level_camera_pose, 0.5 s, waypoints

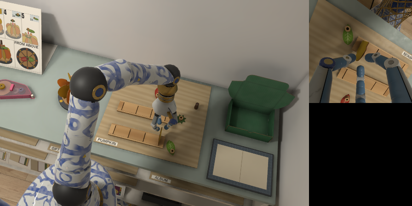R 100 1039 549, -3 97 -25, -97 4 24, 23, tips 0 -19 146, 17 10 146, -17 10 147. Base. Camera 1145, 6 85 53, 100 -7 0
R525760387497597475403504524023t500500500i500500500m500500500 B500500500

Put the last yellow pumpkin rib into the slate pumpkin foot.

R525763387497597476403503524008t500507500i493496500m507496500
